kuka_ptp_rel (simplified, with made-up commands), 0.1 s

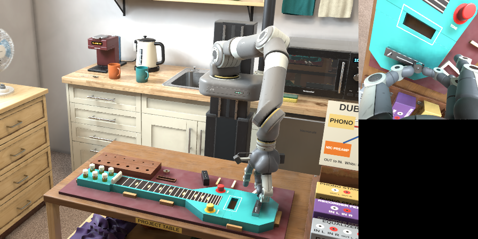R joints -44 68 -37 64 21 70 142, 684 296 71, 0 0 -100, -92 -40 -1, 17, tips 0 -22 159, 30 96 176, 0 18 161, -30 95 176. Torso joints 872. Base. Camera 1970 448 809, -88 -31 -35, -34 94 2

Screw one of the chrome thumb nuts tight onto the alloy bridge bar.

PTP_REL {A1 -0.03, A2 -0.23, A3 -0.07, A4 0.08, A5 -0.15, A6 0.20, A7 -0.07}
GRIP(25.5)
SET_thumb({thumb_x 0.0, thumb_y -1.8, thumb_z 0.0})
SET_index({index_x 0.0, index_y 2.5, index_z -1.6})
SET_middle({middle_x 0.0, middle_y 2.7, middle_z 0.0})
SET_ring({ring_x 0.0, ring_y 2.5, ring_z -1.5})
